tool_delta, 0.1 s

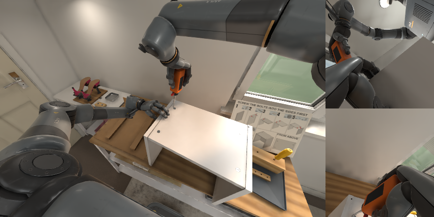R 62 274 438, 5 100 3, 73 -6 68, 35, tips 11 19 122, 25 69 125, 6 72 125, -14 61 121. L -1 454 389, 77 47 -44, -39 88 26, 67, tips 16 -4 123, 27 -88 124, 6 -88 124, -13 -40 67. Base. Head 22 45. Camera 1532, 0 70 71, 100 0 0

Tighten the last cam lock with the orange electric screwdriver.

R503504514501499500485t508533491i498478492m500485495r500500500 L500515511502502498485t506468497i497534494m500532491r500500500 B500500500 E500500
